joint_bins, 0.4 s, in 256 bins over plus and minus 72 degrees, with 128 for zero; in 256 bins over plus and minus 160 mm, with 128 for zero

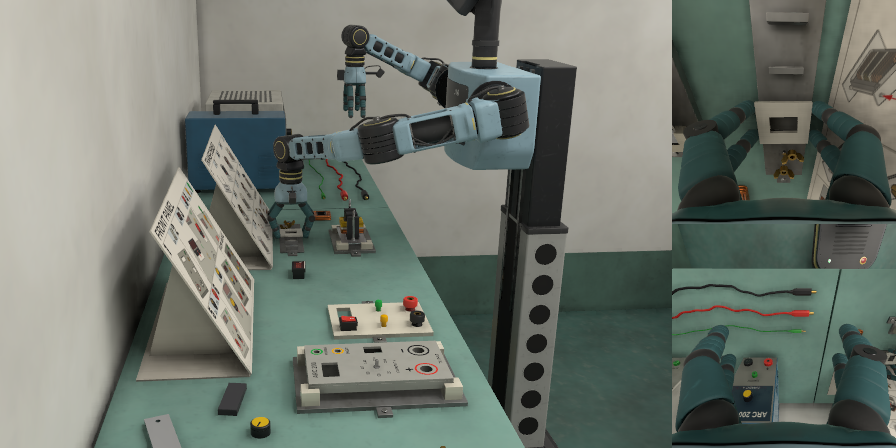R joints -63 77 89 119 98 -115 -72, 313 -456 266, 0 0 -100, 0 100 0, 112, tips 19 -66 131, 19 66 131, -19 66 131, -19 -66 131. L joints 77 -2 -94 53 -98 78 55, 529 -33 21, 0 0 -100, 100 0 0, 56, tips 19 36 131, 19 -37 131, -19 -37 131, -19 37 131. Torso joints 732. Base. Camera 608 1778 635, -10 -94 -31, -99 11 1

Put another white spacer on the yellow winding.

128 128 128 128 128 128 128 255 128 128 128 128 128 128 128 128 128 128 128 128 129 128 128 129 128 129 128 87 128 123 127 128 137 127 128 137 126 128 119 126 128 128 128 128
